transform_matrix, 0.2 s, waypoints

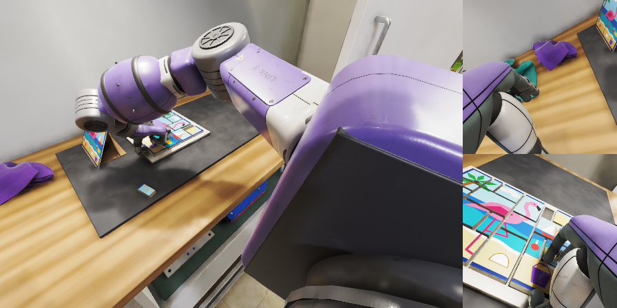R 602 -377 26, 18 -8 -98, -27 -96 3, 24, tips 16 20 106, 16 74 107, 7 45 64, -10 42 57. L 484 -31 206, 0 0 -100, -100 0 0, 96, tips 15 12 123, 21 -106 124, 4 -106 125, -13 -107 122. Base. Head -61 40. Camera 158 -74 404, 38 -67 -64, -87 -49 0
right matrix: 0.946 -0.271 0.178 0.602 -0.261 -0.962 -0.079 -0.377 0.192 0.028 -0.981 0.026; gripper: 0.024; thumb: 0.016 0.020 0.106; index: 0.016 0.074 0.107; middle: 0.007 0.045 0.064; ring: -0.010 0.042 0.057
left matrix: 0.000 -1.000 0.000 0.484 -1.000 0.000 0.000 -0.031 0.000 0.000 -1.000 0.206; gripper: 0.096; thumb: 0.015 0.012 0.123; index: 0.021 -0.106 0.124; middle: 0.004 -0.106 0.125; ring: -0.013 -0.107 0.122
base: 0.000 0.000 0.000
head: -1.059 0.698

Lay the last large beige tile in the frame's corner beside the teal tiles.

right matrix: 0.946 -0.271 0.178 0.602 -0.261 -0.962 -0.079 -0.377 0.192 0.029 -0.981 0.026; gripper: 0.021; thumb: 0.017 0.021 0.106; index: 0.016 0.073 0.107; middle: 0.007 0.045 0.065; ring: -0.010 0.041 0.058
left matrix: 0.000 -1.000 0.000 0.484 -1.000 0.000 -0.001 -0.031 0.001 0.000 -1.000 0.206
